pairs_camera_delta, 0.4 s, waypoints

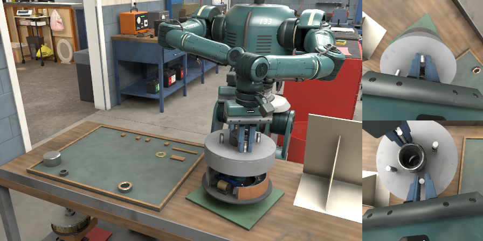R 156 26 939, -7 99 -12, -99 -6 14, 11. L 164 68 846, 0 92 38, -100 2 -5, 11. Base. Camera 1444, 0 -92 -39

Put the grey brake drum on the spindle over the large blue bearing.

R: position x=+1 y=+19 z=+10 rotation rx=-0.4 ry=-0.2 rz=-0.2 grip=-11 | L: position x=-1 y=+18 z=+12 rotation rx=+0.0 ry=+0.0 rz=+0.3 grip=-11 | base forward=+0 left=+0 turn_left=+0.0
